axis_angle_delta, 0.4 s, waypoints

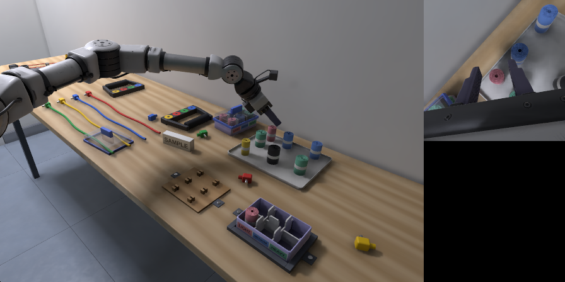R 898 -375 87, 43 -51 -75, -77 -64 0, 44. Base. Camera 66 -637 499, 74 44 -51, 52 -85 1

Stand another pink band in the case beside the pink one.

position: -0.1 0.1 -2.3; rotation: -0.02 0.20 0.98 0.5; gripper: 0.4
base: 0.0 0.0 0.0
